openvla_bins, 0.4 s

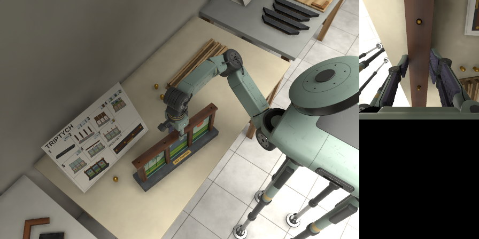R -11 55 1306, 1 52 86, -65 -65 40, 39. Base. Camera 1360, 0 -53 -85

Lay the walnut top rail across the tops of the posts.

128 128 128 128 128 128 118 128 128 128
